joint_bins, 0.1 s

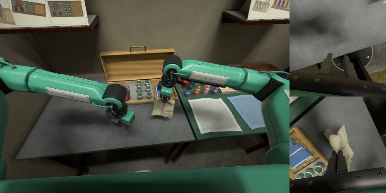R joints 80 38 -82 115 -96 95 7, 501 -130 164, 0 0 -100, -93 36 0, 3. L joints 94 32 -104 131 -95 79 -108, 382 85 129, -1 1 -100, -46 -89 0, 28. Torso joints 633. Base. Head -3 49. Camera 131 -4 623, 66 -3 -75, -5 -100 0

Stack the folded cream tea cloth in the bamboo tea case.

128 131 128 129 128 127 116 9 128 128 128 128 128 128 128 66 128 128 128 128 128 128
